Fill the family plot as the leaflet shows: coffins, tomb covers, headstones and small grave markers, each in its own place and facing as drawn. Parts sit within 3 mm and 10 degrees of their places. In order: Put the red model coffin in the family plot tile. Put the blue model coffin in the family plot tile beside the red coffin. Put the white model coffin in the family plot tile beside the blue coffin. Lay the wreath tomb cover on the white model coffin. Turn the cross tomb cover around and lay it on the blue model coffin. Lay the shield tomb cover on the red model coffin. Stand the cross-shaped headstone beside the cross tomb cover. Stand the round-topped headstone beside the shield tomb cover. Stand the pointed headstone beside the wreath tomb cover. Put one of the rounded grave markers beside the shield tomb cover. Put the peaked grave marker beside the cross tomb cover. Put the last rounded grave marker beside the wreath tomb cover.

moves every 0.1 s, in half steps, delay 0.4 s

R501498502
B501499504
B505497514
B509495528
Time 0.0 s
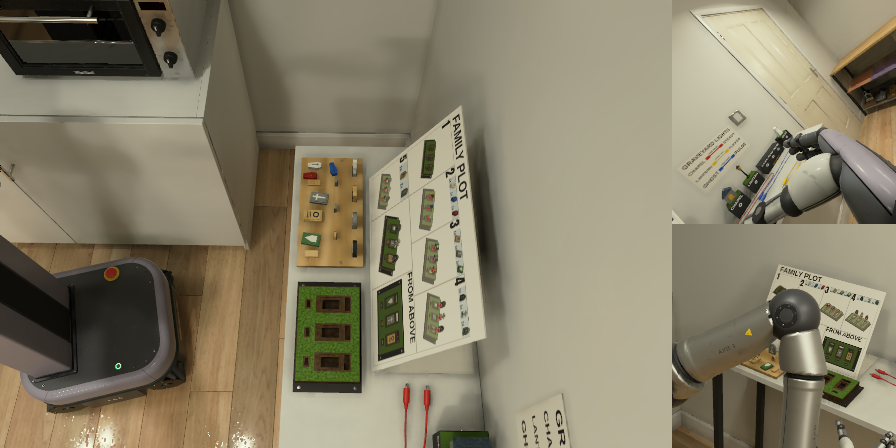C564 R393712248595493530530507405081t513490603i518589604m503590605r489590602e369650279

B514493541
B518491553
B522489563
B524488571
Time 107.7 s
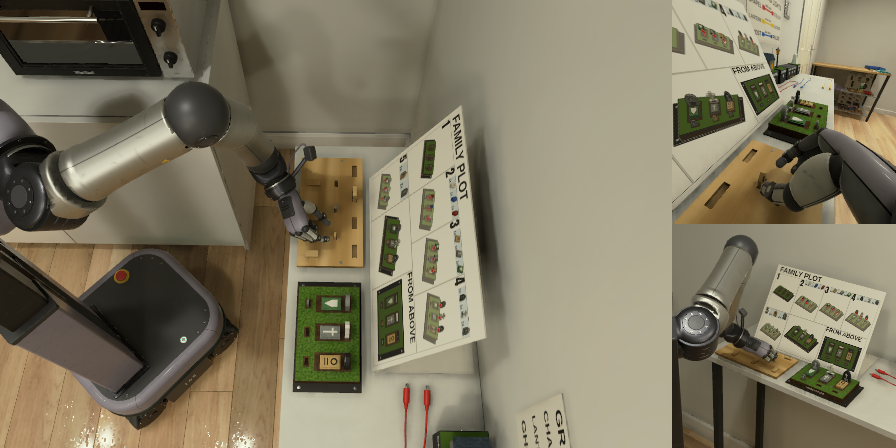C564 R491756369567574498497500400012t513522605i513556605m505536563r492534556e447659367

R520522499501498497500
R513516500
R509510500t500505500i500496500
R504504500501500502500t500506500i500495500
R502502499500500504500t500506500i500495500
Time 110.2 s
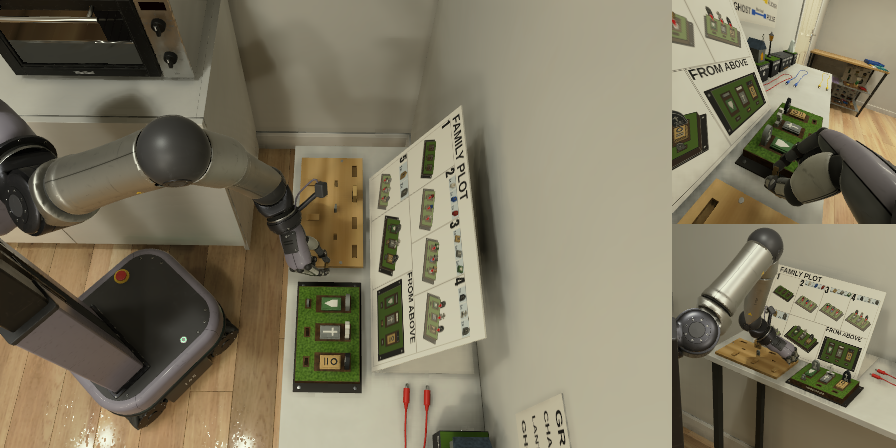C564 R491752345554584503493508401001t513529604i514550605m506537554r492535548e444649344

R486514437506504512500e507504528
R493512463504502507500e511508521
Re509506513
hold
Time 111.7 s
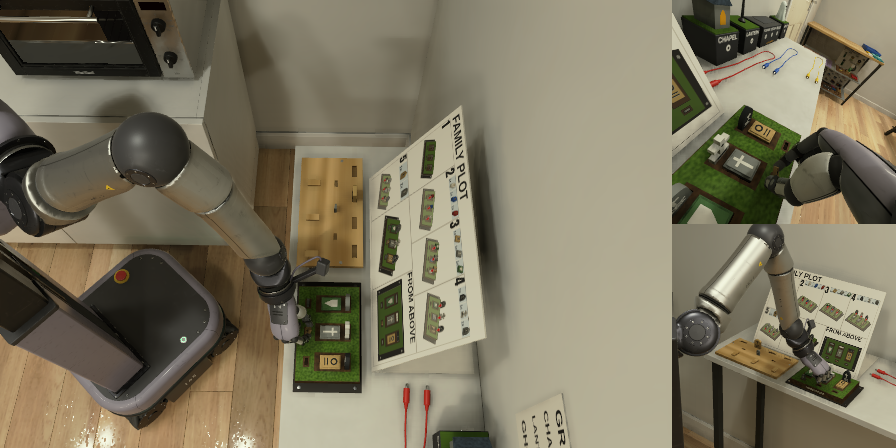C564 R483755317538592510485517403002t513529604i514550605m506537553r492536547e440644343

R492502502487498479500
R490504503486496476500
R491504505485496474500
R491504505484496472500
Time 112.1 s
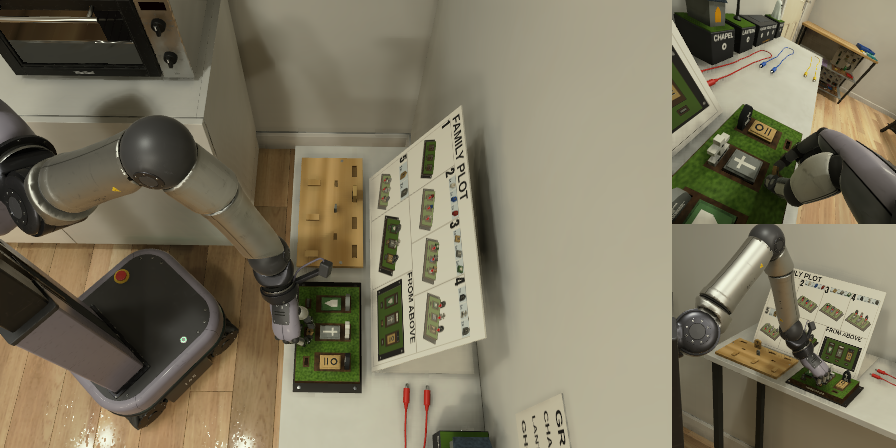C564 R484757316540592507482516403002t513529604i514550605m506537553r492536547e441645343

R492504506484496472500
R492504506486498471500
R492506506486498473500
R493506508486498473500
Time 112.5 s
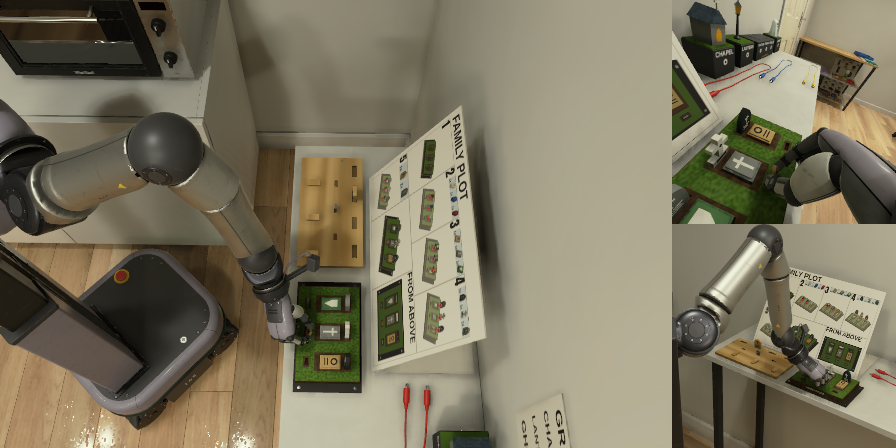C564 R483757317550587501485510402002t514529604i513550605m506537553r492536547e443647345

hold
R496500504
R497498504497500495500
hold
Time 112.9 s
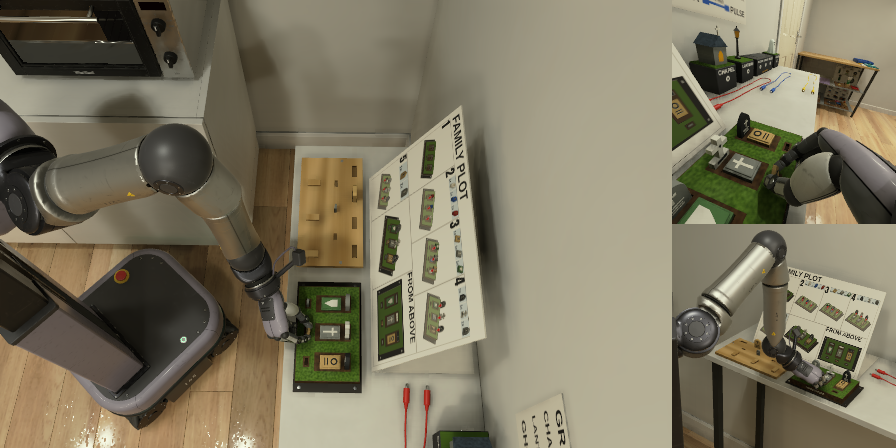C564 R482758317562578495488504401002t514529604i513550605m506537553r492536547e445651344

hold
hold
R498500501499500498500t500508498i501492497
R498500501498500496500t500503499i500497499
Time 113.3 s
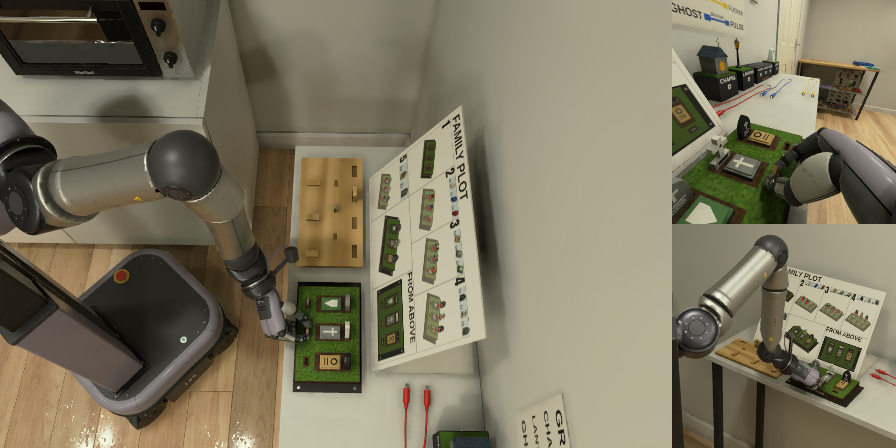C564 R482758318567574493488501401002t514529604i513550605m506537553r492536547e447654344

Rt500499500i500501500
Rt500498500i500502500
Rt500497500i500503500
R496496500t500496500i500504500
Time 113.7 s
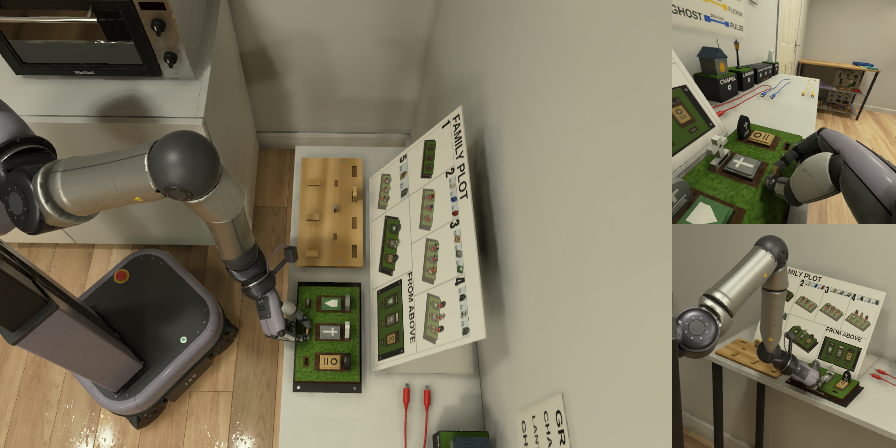C564 R482758318567574493488501401002t514529604i513550605m506537553r492536547e447654344

R489488501501500502500m500500501r500500501
R483478506500500504500t500497500m500499504r500499504
R480472531502500508500m500500505r500498505
R482468558501498511500m500500505r500498505
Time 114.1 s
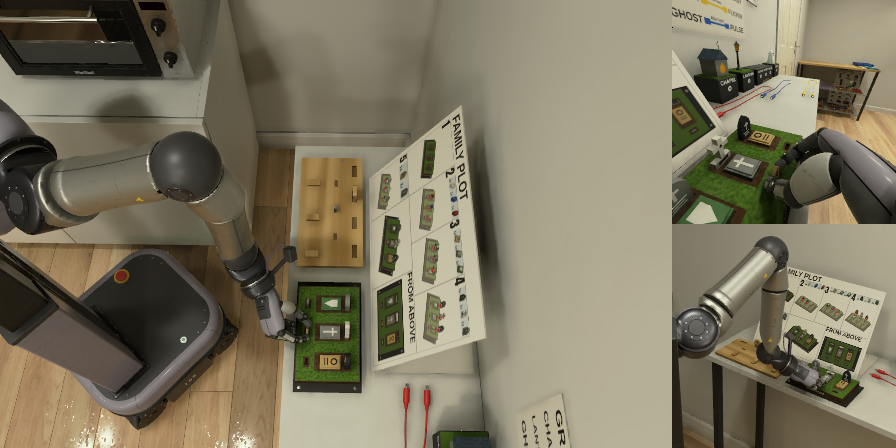C564 R482758318568573492488500401006t513526604i513553605m506537553r492536547e447655344

R494474595500496513500t499499500i499501500m500500504r500499504
R506480623501496515500m500499503r500500503
R514488643501494515500m500500503
R519494652500494513500
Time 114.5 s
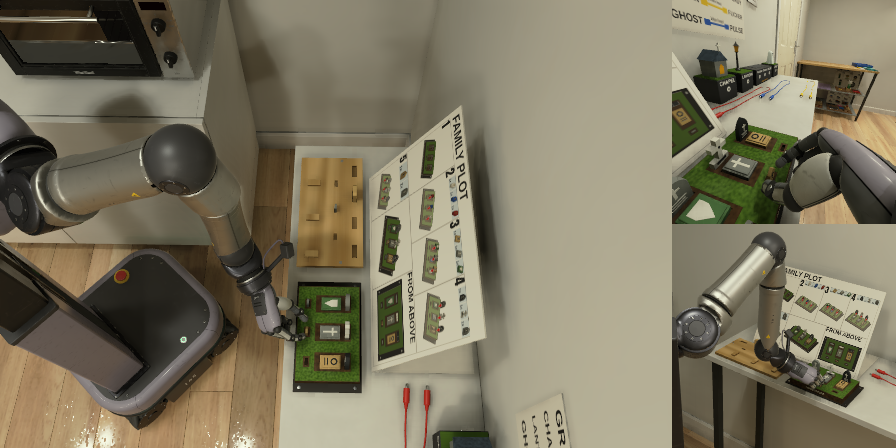C564 R480756320566575493488501401011t513523604i513556605m506537557r492534552e446652345

R521496656500494509500
R523500656501494502500
R523502656500494496500
R522504655500492491500
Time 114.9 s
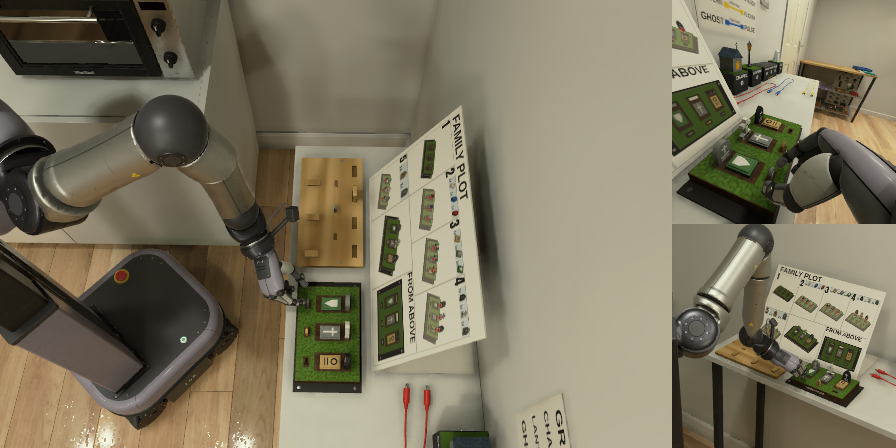C564 R481753337561579494491500400011t513523604i512557605m506536561r492534555e443648353

R523508647500494487500
R524510636501494484500
R525518606501494484500
R526522574500496487500
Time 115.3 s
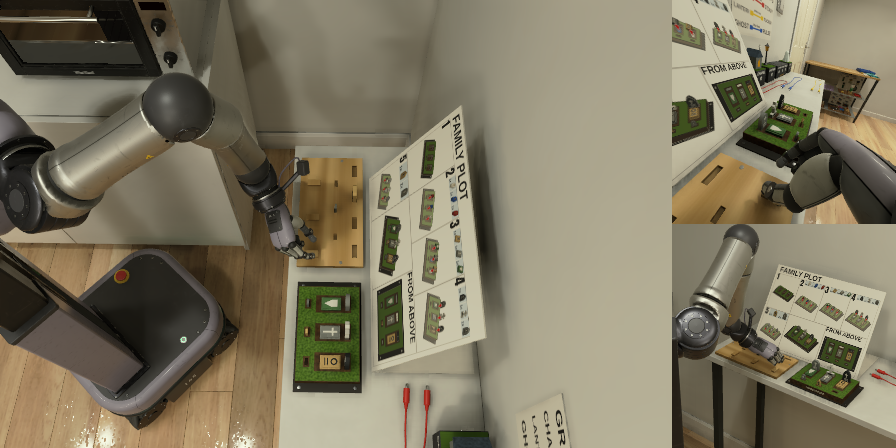C564 R485753361560580496494500400012t512523604i512557605m506537562r492534555e444650364

R519518542
hold
R502502508501498497500
hold
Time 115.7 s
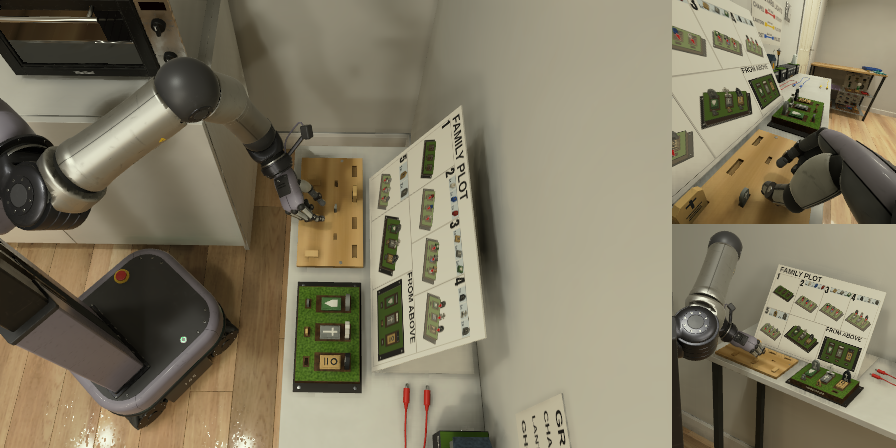C564 R489755381566575497496499400012t512523604i512557605m506537562r492534555e443657377

R498498501
hold
R500500500
R507508501501500497500
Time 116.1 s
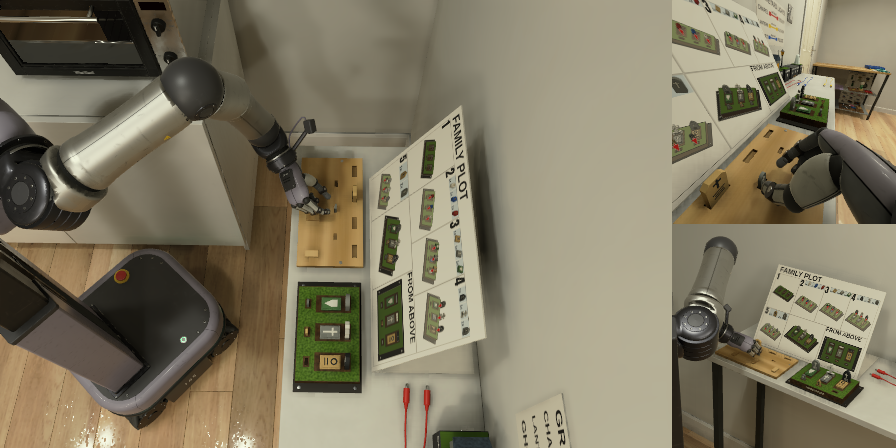C564 R492757385568573498497499400012t512523604i512557605m506537562r492534555e443661381

R513514500500500496500
R518520500
R518518500
R513514500
R509510500t500503500i500496500
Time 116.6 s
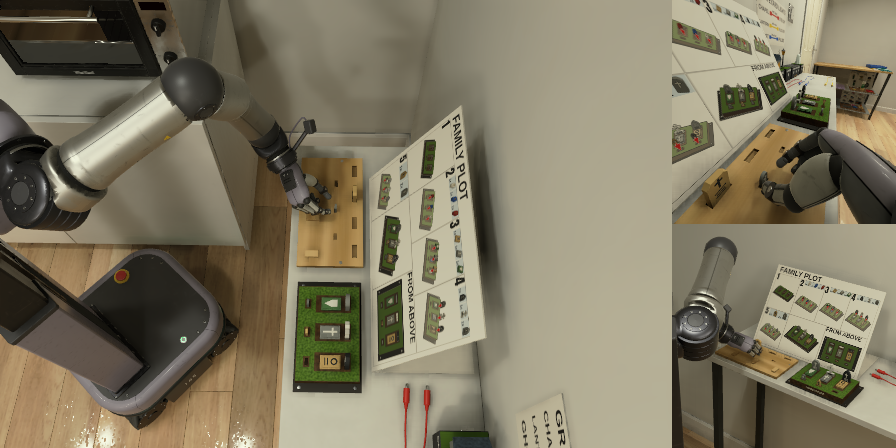C564 R492757385569572498498500400012t512523604i512557605m506537562r492534555e443662381

R504504500501500502500t500504500i500495500
Ri501495500
R500500500502500504500t500503500i501494500
Rt500503500i501495500
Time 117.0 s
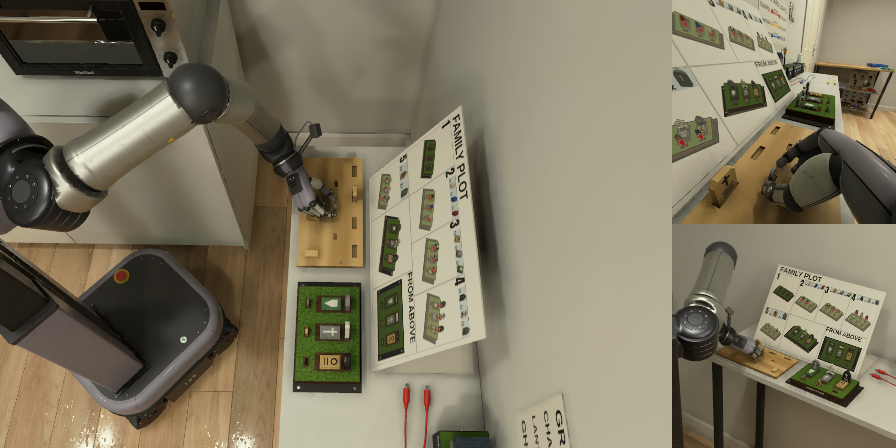C564 R495760385570572498498500400012t512523604i512557605m506537562r492534555e444665382

Rt500503500i500494500
Rt500502500i500497499
Rt500506498i501493497m500500499r500500499
R498498501t501511496i502489495m500500497r500500497
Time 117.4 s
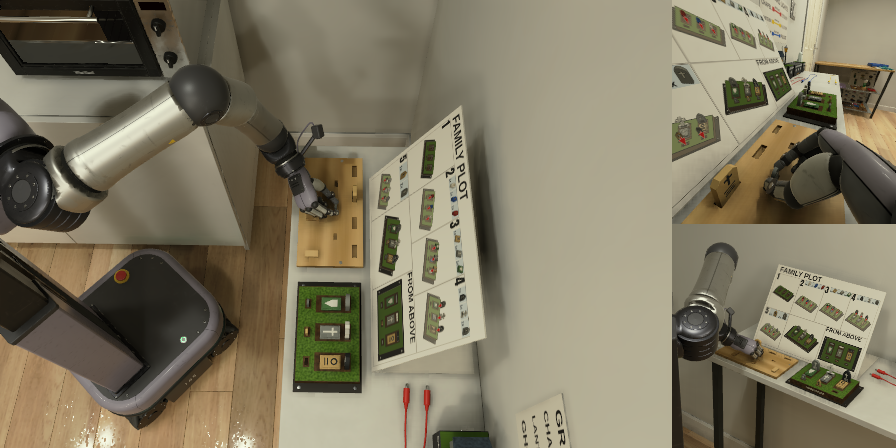C564 R496761385569572498498500400004t513527604i513551606m506537562r492534555e445666382

R498494501
R497480499t501512496m500500497r500500498
R496464493t501511497m500500497r500500498
R494448471502500504500r500500498
